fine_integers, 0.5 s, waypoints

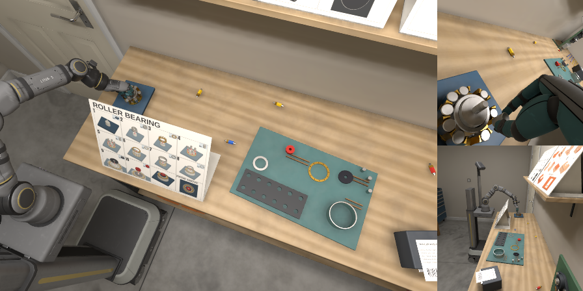R 555 -109 955, 1 -2 -100, 33 -95 2, 3, tips 13 29 105, 13 51 105, 6 37 55. Base. Camera 159 -698 1871, 32 18 -93, 35 -93 -5
55531,-10941,95485,30812,5166,134,253,1293,2878,10469,1312,5083,10537,552,3697,5463,0,0,0

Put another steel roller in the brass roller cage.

55490,-10980,93572,30520,5113,161,0,1493,3578,10269,1419,4424,10292,545,3695,5449,-1,0,0
